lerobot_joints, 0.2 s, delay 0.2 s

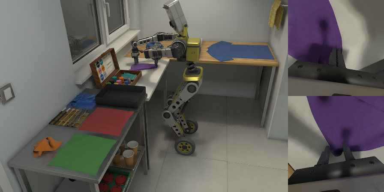R joints 78 34 -86 67 84 -86 -143, 542 -229 13, -5 1 -100, 7 100 0, 40. L joints 76 -20 -95 77 67 -81 59, 326 -212 15, 15 -13 -98, -65 -76 0, 2. Torso joints 356. Base. Camera -233 2149 959, 25 -84 -48, -96 -26 -5
{"right_j1.pos": 78.1, "right_j2.pos": 33.6, "right_j3.pos": -86.5, "right_j4.pos": 66.5, "right_j5.pos": 84.2, "right_j6.pos": -85.6, "right_j7.pos": -143.3, "right_grip.pos": 36, "left_j1.pos": 75.6, "left_j2.pos": -20.1, "left_j3.pos": -95.3, "left_j4.pos": 76.6, "left_j5.pos": 67.0, "left_j6.pos": -80.6, "left_j7.pos": 58.6, "left_grip.pos": 2, "t1.pos": 356.4, "forward.pos": 0.0, "left.pos": 0.0, "turn_left.pos": 0.0}

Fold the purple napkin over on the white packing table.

{"right_j1.pos": 77.9, "right_j2.pos": 33.0, "right_j3.pos": -86.7, "right_j4.pos": 65.5, "right_j5.pos": 83.7, "right_j6.pos": -85.4, "right_j7.pos": -143.1, "right_grip.pos": 27, "left_j1.pos": 75.1, "left_j2.pos": -20.2, "left_j3.pos": -95.7, "left_j4.pos": 76.2, "left_j5.pos": 67.2, "left_j6.pos": -80.4, "left_j7.pos": 58.3, "left_grip.pos": 2, "t1.pos": 355.9, "forward.pos": -0.2, "left.pos": 0.0, "turn_left.pos": 0.0}
